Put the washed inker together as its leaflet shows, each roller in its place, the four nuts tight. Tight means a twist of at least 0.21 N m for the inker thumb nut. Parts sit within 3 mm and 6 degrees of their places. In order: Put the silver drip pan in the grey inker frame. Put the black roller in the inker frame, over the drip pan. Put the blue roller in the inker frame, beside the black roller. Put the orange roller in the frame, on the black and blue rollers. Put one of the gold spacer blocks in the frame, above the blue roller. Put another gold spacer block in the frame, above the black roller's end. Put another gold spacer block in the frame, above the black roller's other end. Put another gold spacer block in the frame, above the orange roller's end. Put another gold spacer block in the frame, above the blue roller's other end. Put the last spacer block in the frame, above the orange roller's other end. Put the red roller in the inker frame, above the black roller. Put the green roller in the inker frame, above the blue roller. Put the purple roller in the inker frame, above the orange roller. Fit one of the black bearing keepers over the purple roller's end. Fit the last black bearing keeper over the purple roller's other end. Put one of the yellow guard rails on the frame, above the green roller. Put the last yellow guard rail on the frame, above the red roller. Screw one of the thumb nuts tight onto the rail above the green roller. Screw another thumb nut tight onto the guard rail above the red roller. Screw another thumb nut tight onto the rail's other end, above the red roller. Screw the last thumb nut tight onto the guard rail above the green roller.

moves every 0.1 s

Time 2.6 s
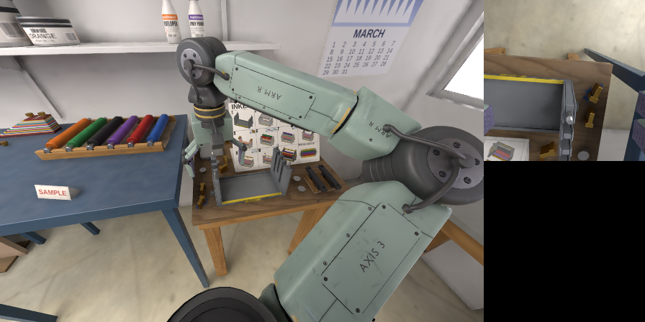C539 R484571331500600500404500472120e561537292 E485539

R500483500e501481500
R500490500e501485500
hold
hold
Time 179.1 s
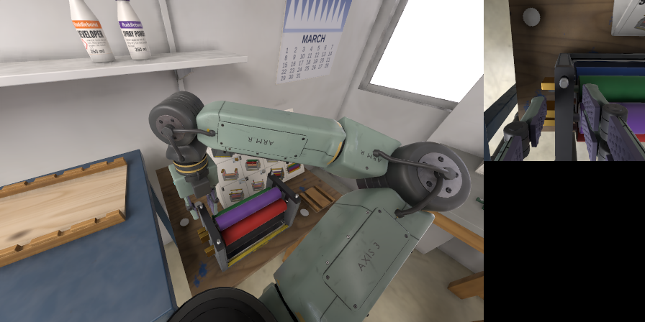C539 R476587310500600500585500553034e563543295 E485539

R495472500500495500500
R488478502500487500500
R480486503500478500500
R474491504500472500500
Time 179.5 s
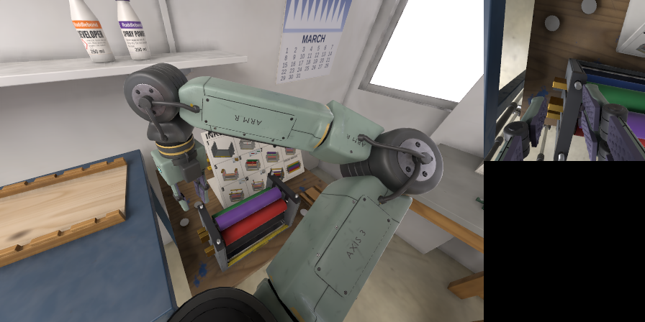C539 R470577311500600500570500571034e558540300 E485539

R471493504500470500500
R476495503500475500500
R484497502500483500500
R493499501500491500500
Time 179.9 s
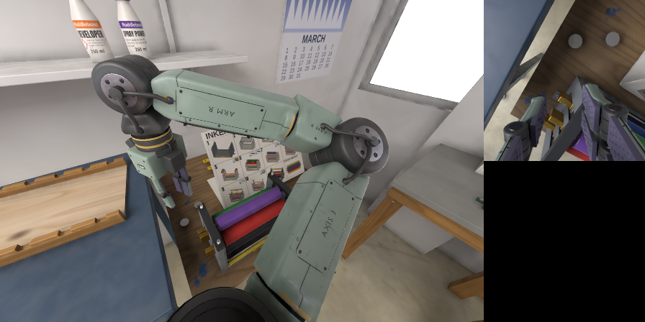C539 R461575312500600500543500590034e547541310 E485539

hold
R500500500
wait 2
B500498500
B501495501
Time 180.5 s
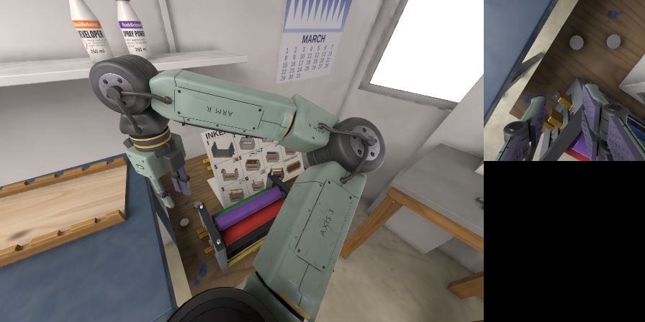C539 R461575312500600500542500591034e547542311 E485539

B502491502
B503487503
B504483504
B505479505
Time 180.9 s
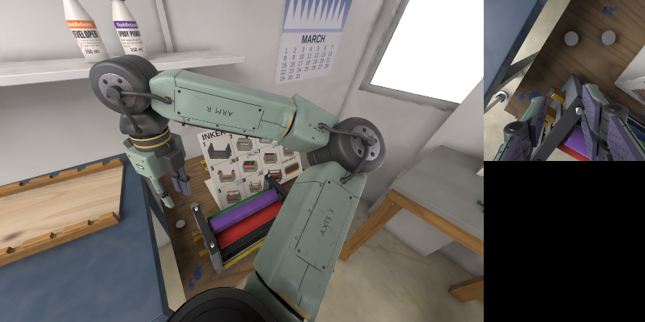C539 R461575312500600500542500591034e547542311 E485539

B506475505
B506473506
B507470507
B507468507
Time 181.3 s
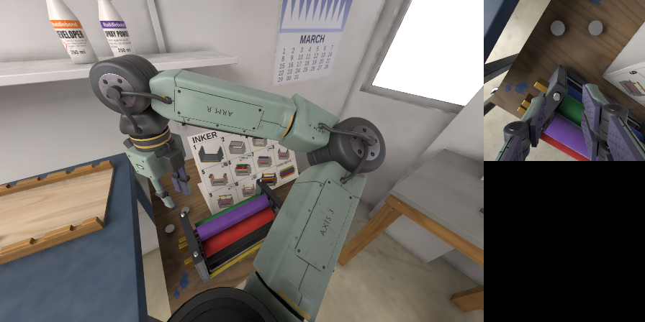C539 R461575312500600500542500591034e548542312 E485539

B508465508
B509462508
B510459509
B510458509
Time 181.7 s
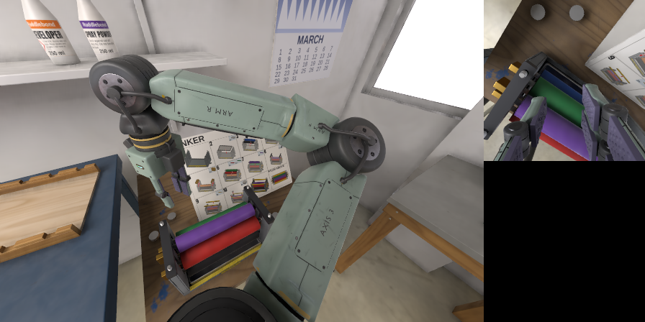C539 R461575312500600500542500591034e547542311 E485539

B510457510
B510456510
B510455510
B510454510
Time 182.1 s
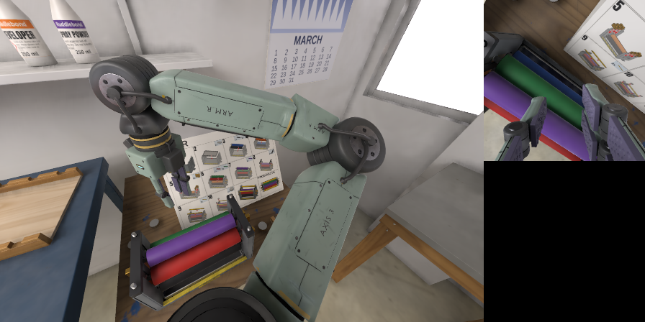C539 R461575312500600500542500591034e547542311 E485539

B510455510
B511455510
B511456509
B510457509
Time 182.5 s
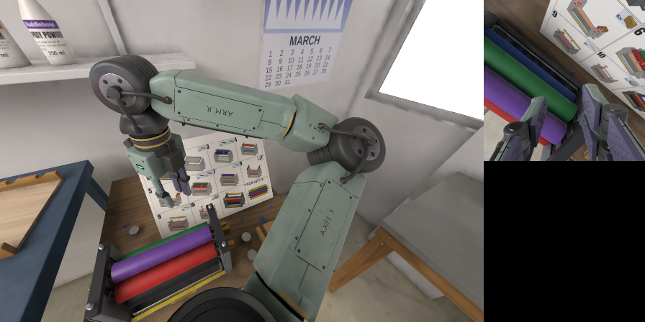C539 R461575312500600500542500591034e547542311 E485539

B509459509
B509461509
B509461509
B509463508
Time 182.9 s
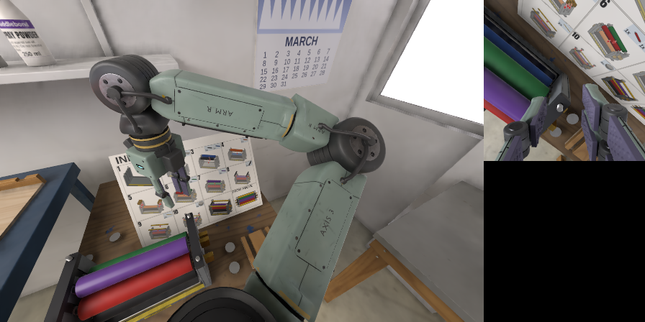C539 R461575312500600500542500591034e547542311 E485539

B508467507
B507470507
B506473506
B506475505
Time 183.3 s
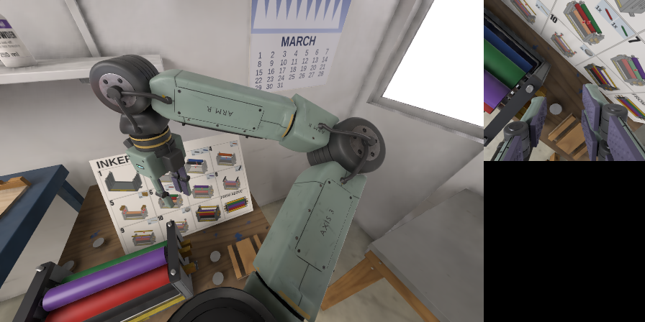C539 R461575312500600500542500591034e547542311 E485539

B505479504
B504483504
B503487503
B502490502
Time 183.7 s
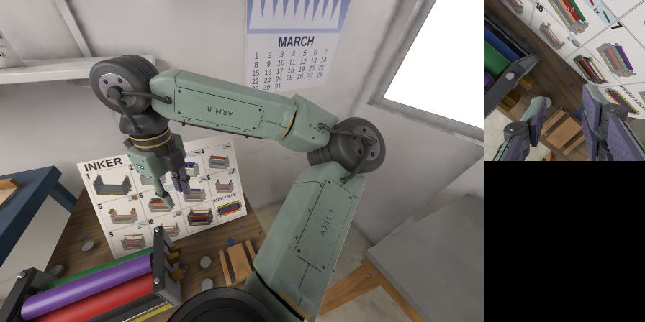C539 R461575312500600500542500591034e547542311 E485539

B501493501
hold
hold
hold
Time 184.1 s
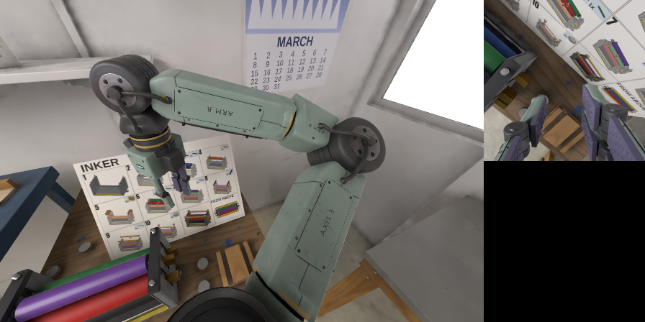C539 R461575312500600500542500591034e547542311 E485539

hold
hold
E503500
E520500
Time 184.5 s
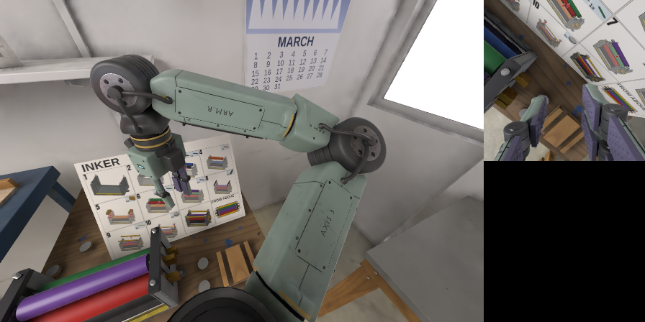C539 R461575313500600500543500590034e547542311 E485539

E550500
E585500
E613500
E628500
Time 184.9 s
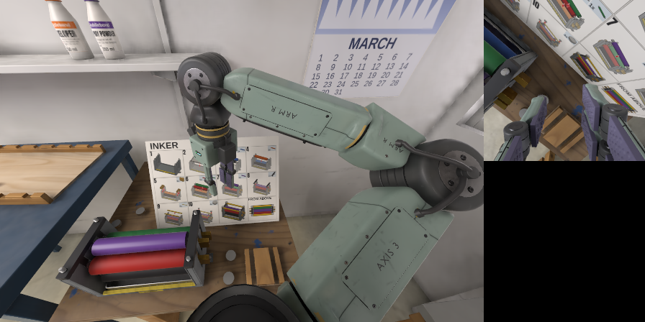C539 R487575320500600500567500574034e568542294 E501539

E625500
E605500
E573500
hold
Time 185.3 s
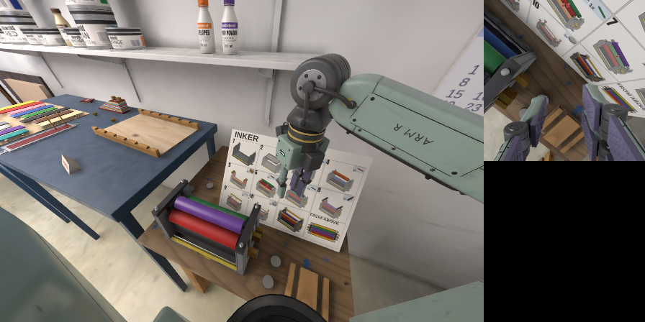C539 R532575316500600500594500533034e592542254 E530539

hold
hold
hold
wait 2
R501499501
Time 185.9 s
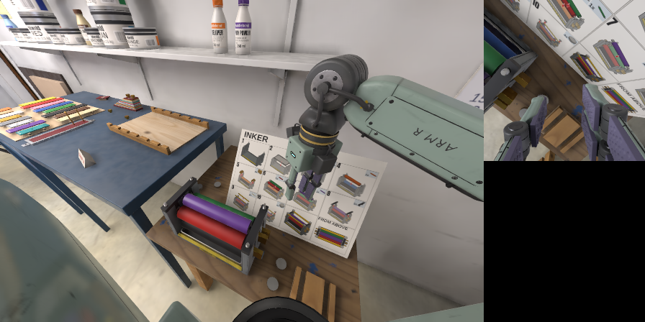C539 R535575315500600500595500530034e592542251 E532539

R506494504500496500500
R512488508501492500500
R521480514502487500500
R529475519502483500500e497494501
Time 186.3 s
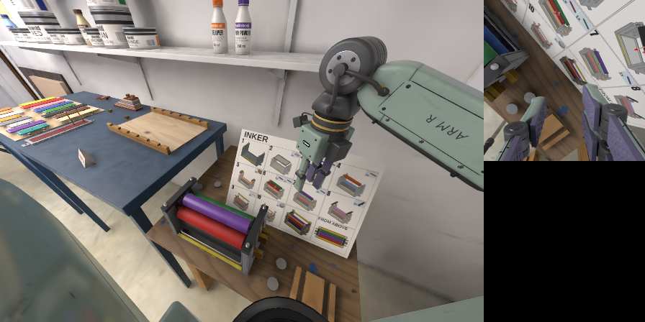C539 R540570319500600501591500541034e593543253 E532539

R533474523501481500500e496491503
R535475524501480499500e495490507
R536478528501480499500e494490510
R536480530501480498500e494494516
